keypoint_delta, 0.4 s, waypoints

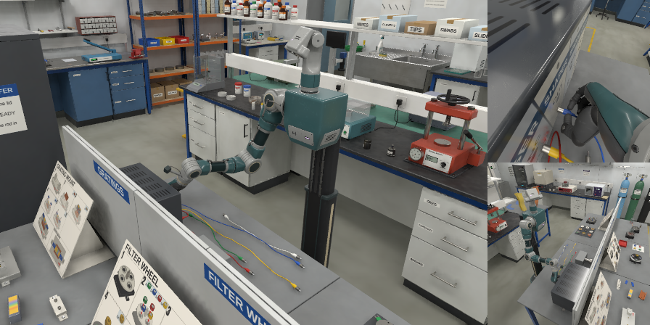R -338 900 1454, -24 89 -40, -61 19 77, 3, tips 18 34 106, 18 58 108, 6 45 62, -10 44 56, -23 42 51. Base. Camera 946, 0 42 91, 100 -1 0

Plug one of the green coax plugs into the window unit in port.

R546477491523499491504502498t500494501i499508499m500499507r500498506l501498506 B500500500
